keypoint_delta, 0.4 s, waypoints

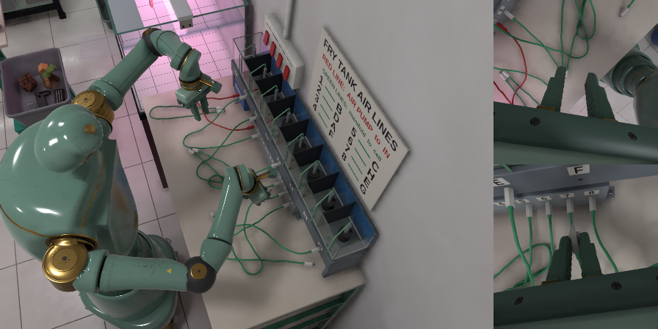R 79 1205 640, 44 86 26, 47 2 -88, 12. L -127 1029 825, 14 98 -12, -65 0 -76, 26. Base. Camera 1351, 1 85 53, 100 -2 0

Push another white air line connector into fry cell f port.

R537521519519499477502499496 L500500500500500500500500500 B500500500
